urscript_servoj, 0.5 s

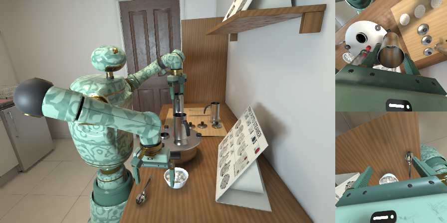R joints 6 118 -11 124 -94 74 -76, 364 -421 961, 0 0 -100, -99 10 0, 110. L joints 130 30 -94 104 -101 116 -7, 432 104 1122, -1 0 -100, 67 74 0, 67. Torso joints 277. Base. Camera 474 -916 1388, -10 94 -33, 99 8 -6
servoj([0.1091, 2.0537, -0.1911, 2.1671, -1.6425, 1.2922, -1.3315]) # right
rq_move(0) # right
servoj([2.2641, 0.5231, -1.6376, 1.8170, -1.7615, 2.0307, -0.1152]) # left
rq_move(100) # left
set_torso([0.277])
set_base([0.000, 0.000, 0.0000])

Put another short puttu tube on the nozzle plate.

servoj([2.3214, 0.2321, -1.5391, 1.7284, -1.6466, 2.0008, -0.8795]) # left
rq_move(123) # left
set_base([0.000, 0.000, 0.0003])
